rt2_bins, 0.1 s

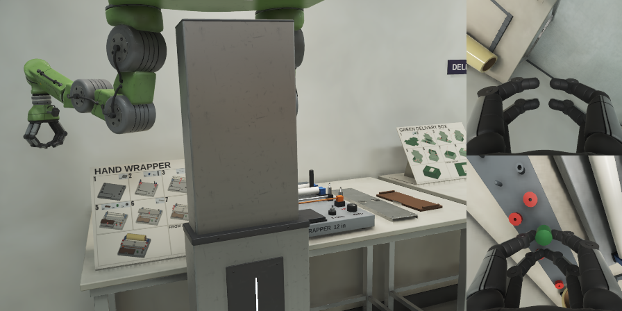R 595 -280 118, -1 -1 -100, -87 50 0, 19, tips 18 -18 146, 18 17 146, -18 4 146, -18 -6 146. L 500 497 308, 0 0 -100, -57 82 0, 14, tips 18 15 131, 18 -15 131, -18 -15 130, -18 15 131. Base. Camera -943 283 462, 94 -29 -15, -30 -95 -4

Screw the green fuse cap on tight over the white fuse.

0 128 127 128 128 128 128 246 128 128 128 128 128 128 128 128 128 128 128 128 128 127 128 128 128 128 227 128 128 128 128 128 128 128 128 128 128 128 128 124 117 128
